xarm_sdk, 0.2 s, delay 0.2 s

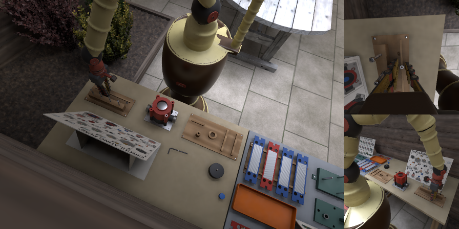R 427 -346 833, 0 0 -100, -100 0 0, 20. Base. Camera 827 124 1756, -41 -9 -91, -39 92 8
arm.set_servo_cartesian([426.8, -346.0, 833.4, -180.0, 0.0, -90.0])
arm.set_gripper_position(129)
base.move(0.0, 0.0, 0.0)

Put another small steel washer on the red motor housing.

arm.set_servo_cartesian([426.1, -345.3, 831.2, -180.1, 0.1, -90.0])
arm.set_gripper_position(58)
